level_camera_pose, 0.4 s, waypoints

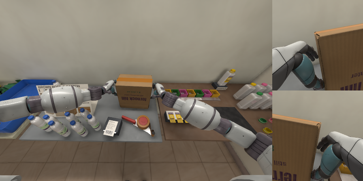R 145 598 562, -35 84 40, 21 -35 91, 84, tips 17 7 153, 30 112 154, 9 111 155. L -169 598 595, 43 85 31, 1 34 -94, 84, tips 17 -7 153, 31 -112 154, 9 -110 155. Base. Head 0 46. Camera 1532, 0 72 70, 100 0 0
R536650390465584540521465591084t500500500i500500500m500500500 L458650399543585531501534406084t500500500i500500500m500500500 B500500500 E500500

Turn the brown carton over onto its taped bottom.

R534649391463585538520467592087t511496501i506497500 L460649399544585529500533405087t510504500i507503500 E501500
